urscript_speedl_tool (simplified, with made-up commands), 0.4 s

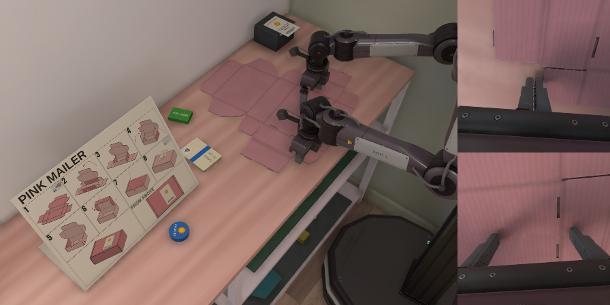R 279 1054 1125, 1 100 0, 56 0 83, 110. L 212 1047 846, -8 100 4, 56 1 83, 2. Base. Camera 1076, 0 77 64, 100 0 0

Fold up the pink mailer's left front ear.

right: speedl(in_tool([-0.002, 0.002, 0.033, 0.00, 0.00, 0.00]), a=5)
right: rq_move(0)
left: speedl(in_tool([-0.006, -0.003, 0.019, -0.01, 0.00, 0.00]), a=5)
left: rq_move(255)
set_base([0.000, 0.000, 0.000])
